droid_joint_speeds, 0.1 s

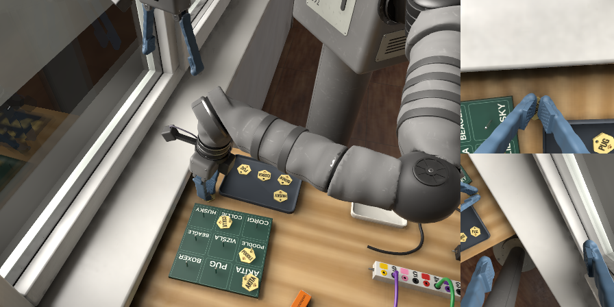R joints 145 -5 -145 93 -37 66 172, 491 0 1087, 0 0 -100, 54 -84 0, 124. L joints 69 51 -80 111 103 -95 -144, 500 206 863, 9 -12 -99, -78 -62 1, 3. Camera 642 687 1532, -26 -62 -74, -92 39 0

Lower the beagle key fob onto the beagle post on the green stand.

[0.00, 0.00, 0.00, 0.00, 0.00, 0.00, 0.00, 0.00, -0.01, -0.02, 0.00, -0.01, -0.02, 0.01, 0.01, 0.96]
